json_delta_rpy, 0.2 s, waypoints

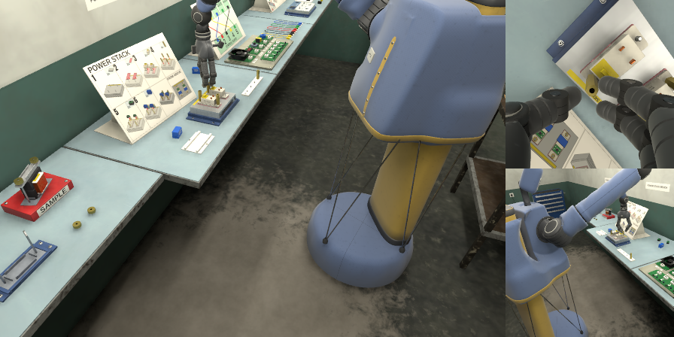R 782 -204 930, -1 0 -100, -31 95 0, 17, tips 0 -21 176, 15 19 179, -15 19 178. Base. Camera 751 1184 1579, -10 -77 -63, -99 11 3

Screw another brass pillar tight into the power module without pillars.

{"arm": {"position": {"x": -0.5, "y": 3.6, "z": 0.7}, "rotation": {"roll": 0.1, "pitch": -0.1, "yaw": 26.3}, "thumb": {"thumb_x": 0.0, "thumb_y": 0.6, "thumb_z": -0.2}, "index": {"index_x": 0.0, "index_y": -0.2, "index_z": 0.0}, "middle": {"middle_x": 0.0, "middle_y": -0.5, "middle_z": -0.7}}, "base": {"forward": 0.1, "left": -0.2, "turn_left": 0.0}}
